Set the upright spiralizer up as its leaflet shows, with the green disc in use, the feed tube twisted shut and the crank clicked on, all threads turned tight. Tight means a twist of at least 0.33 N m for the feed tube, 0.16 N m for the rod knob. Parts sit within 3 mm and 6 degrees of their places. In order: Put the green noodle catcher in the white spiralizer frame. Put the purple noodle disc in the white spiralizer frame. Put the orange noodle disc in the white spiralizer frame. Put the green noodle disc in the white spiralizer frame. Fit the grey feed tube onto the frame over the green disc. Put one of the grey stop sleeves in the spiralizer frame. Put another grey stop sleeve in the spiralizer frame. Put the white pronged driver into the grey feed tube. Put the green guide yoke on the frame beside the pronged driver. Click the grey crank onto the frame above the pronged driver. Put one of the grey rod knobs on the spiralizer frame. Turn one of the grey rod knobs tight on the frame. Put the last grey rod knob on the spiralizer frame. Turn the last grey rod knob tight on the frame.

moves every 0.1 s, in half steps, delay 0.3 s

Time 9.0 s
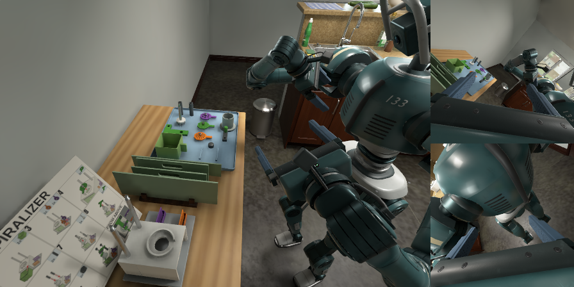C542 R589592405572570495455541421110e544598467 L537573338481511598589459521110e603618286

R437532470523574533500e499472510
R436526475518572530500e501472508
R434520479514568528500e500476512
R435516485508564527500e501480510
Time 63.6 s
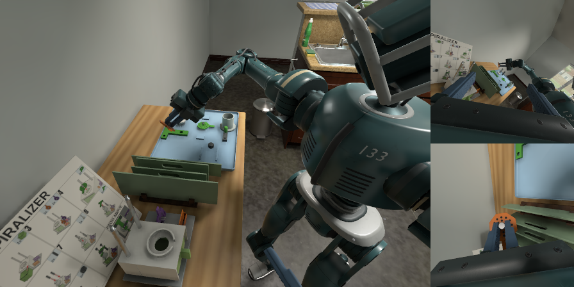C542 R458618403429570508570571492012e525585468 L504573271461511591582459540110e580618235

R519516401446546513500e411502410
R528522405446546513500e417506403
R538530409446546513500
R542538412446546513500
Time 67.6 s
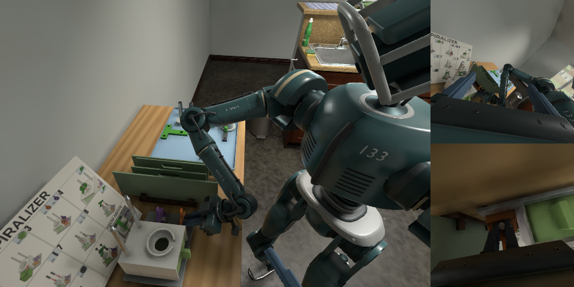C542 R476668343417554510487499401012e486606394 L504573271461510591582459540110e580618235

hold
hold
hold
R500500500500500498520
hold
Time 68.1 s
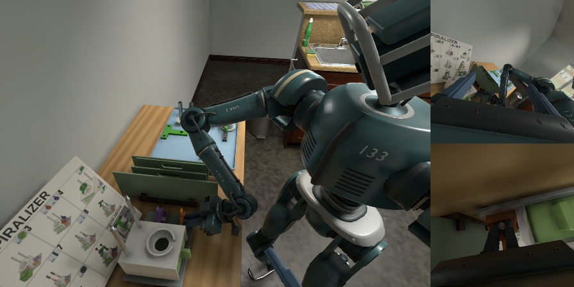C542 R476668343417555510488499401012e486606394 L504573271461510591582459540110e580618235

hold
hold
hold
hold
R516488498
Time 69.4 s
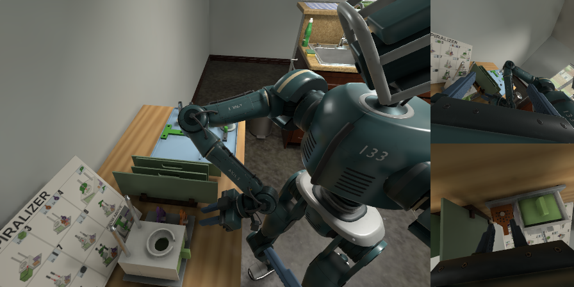C542 R491654342417556509493505400032e485587380 L504573271461510591582459540110e580618235

R428440569553458481500e520414652
R431450582552456483500e533446665
R439464595548456484500e548484674
R445480606546458485500e561520679
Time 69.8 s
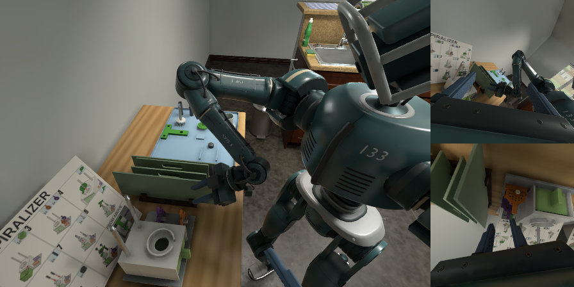C542 R480639353423563508522539410032e486562404 L504574271461510591582459540110e580618235

R450494617542460488500e581544676
R461502619538462489500e598564659
R470504608533464490500e606592635
R476504598531466491500e611622609
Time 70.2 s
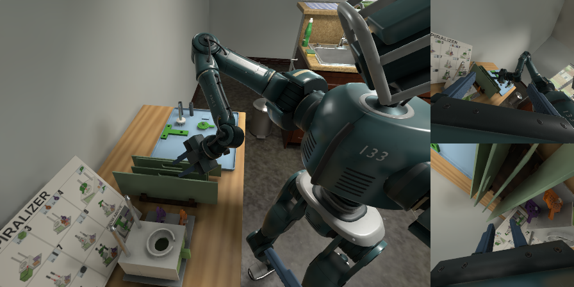C542 R467632374428570507552560440032e499564442 L504573271461510591582459540110e580618235

R489506599531466491500e619636584
R502508604533464490500e625614558
R517506615536460489500e636578545
R533504620538456489500
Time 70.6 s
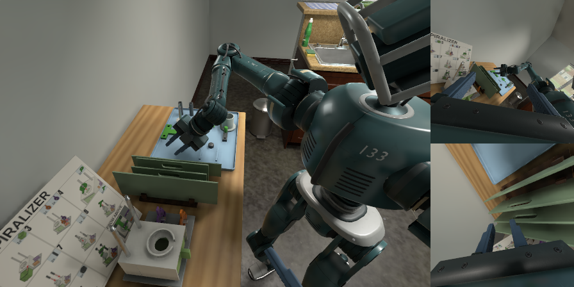C542 R462633396433574505570565471032e523589467 L504573271461510591582459540110e580618235

R546508623540452486500
R552514621540448486500
R551520617540444486500e632508495
R548530616538442487500e614494487
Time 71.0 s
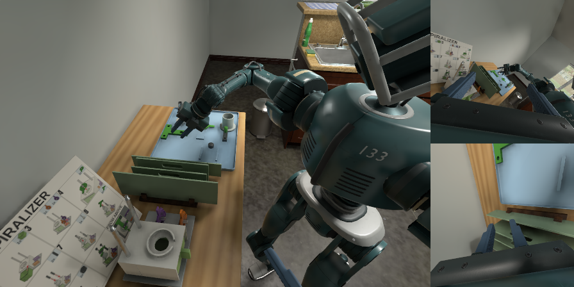C542 R467635421439579505579561510032e554603474 L504573271461510591582459540110e580618235

R545540611537440485500e594480488
R542548607536438485500e571470489
R540552599534438486500e549470490
R537552594532440486500e532458496
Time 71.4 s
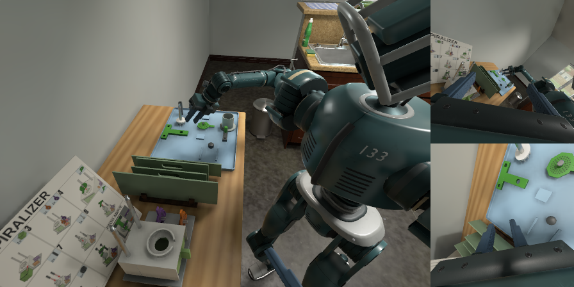C542 R478640446446584504571543556032e579602472 L504573271461510591582459540110e580618235

R535548584530446489500e515434503
R530542575526452490500e499428506
R525536562520460491500e489436507 Le498500500
R518530549517468492500e485448506
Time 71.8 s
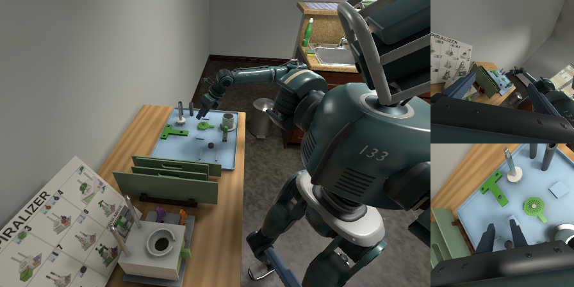C542 R487651467454589502541520589032e587592471 L504573271461510591582459540110e580618235

R513522536513478495500e482454504
R509512519508488498500e482452502
R503506505e486464501
Re488480501
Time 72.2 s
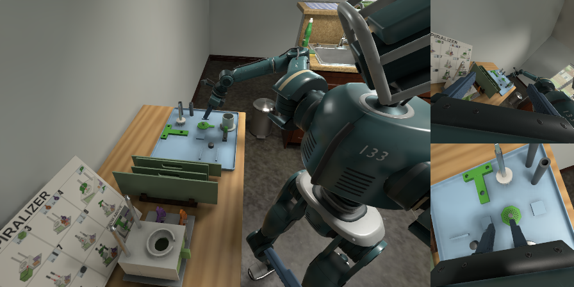C542 R492658480460591503516504599032e584580472 L504573271461511591582459540110e580618235

hold
R500500500
hold
R500506500
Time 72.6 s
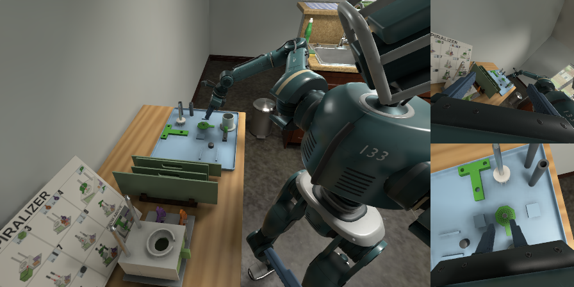C542 R493659482460592504513502599032e581575473 L504574271461510591582459540110e580618235

R495518503501500498500e472482505
R489532507501498498500e452474507
R483544508502496500500e453496509
R483548508502496500500e461514509
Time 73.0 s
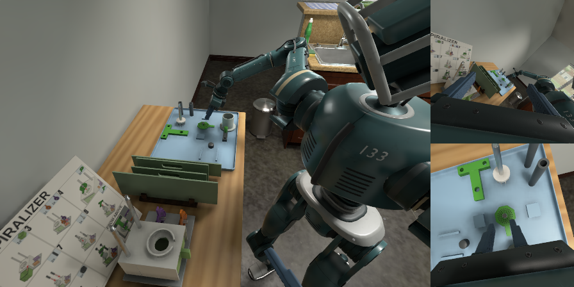C542 R493661482460592504513501599032e579573473 L504573271461510591582459540110e580618235

R483542506e459510508
R484534504e460504505
R488526501
R494516501
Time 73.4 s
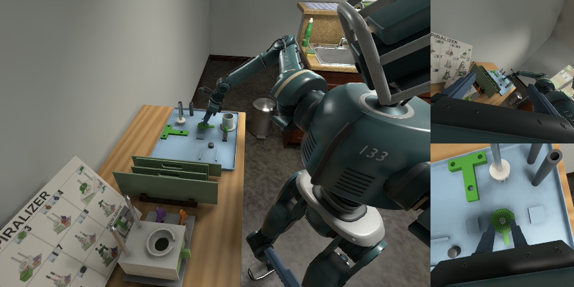C542 R489670484461592504510500599032e570574475 L504573271461511591582459540110e580618235

R498506500
R500502500
hold
R500502500500500500468
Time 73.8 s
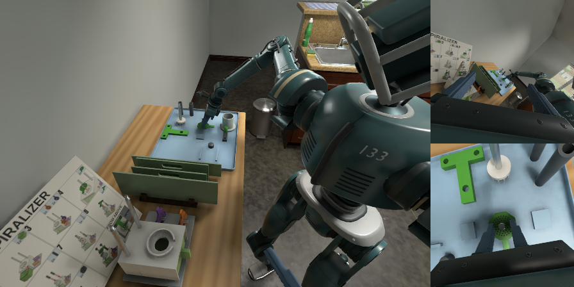C542 R488674484461592504510500599033e566575475 L504573271461510591582459540110e580618235

hold
hold
hold
hold
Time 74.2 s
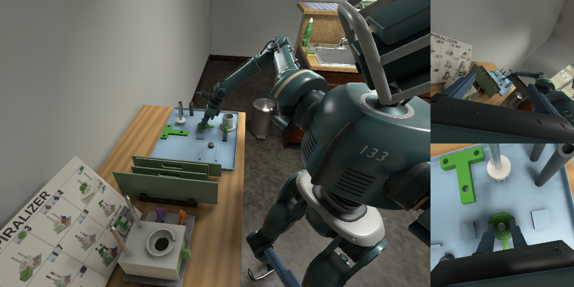C542 R488674484461592504510500599017e566574475 L504573271461510591582459540110e580618235

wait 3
R500484500
R501464496e505468495
R499442478e510456491
R493432452500498500500e510456489
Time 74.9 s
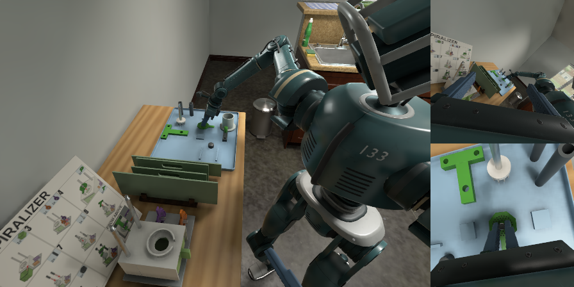C542 R488673484461592504510500599012e566574475 L504573271461511591582459540110e580618235

R487438421e506466490
R485452395e492478494
R482460381e485492499
R481462379e474504502
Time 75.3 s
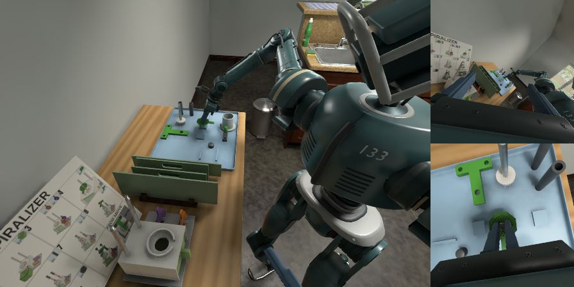C542 R486661477461592504510500599012e568565473 L504573271461510591582459540110e580618235

R482462381500500498500e469514507
R482462383e457522508
R482462383500498500500e442528506
R482462381e425534504
